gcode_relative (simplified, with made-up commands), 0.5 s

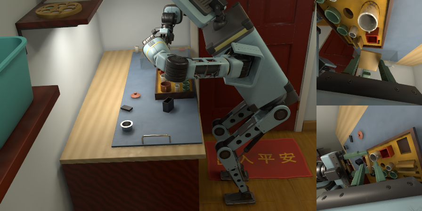R 446 -61 182, 18 68 -71, -19 -68 -71, 27. L 455 -27 160, -19 -68 -70, 96 -27 0, 55. Base. Camera 359 1755 931, 7 -85 -52, -100 -3 -7

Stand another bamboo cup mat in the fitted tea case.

T1 G91 G1 X2.5 Y11.0 Z-10.7
T2 G91 G1 X0.0 Y0.0 Z0.0 A0.0 B0.0 C0.0 S45.0
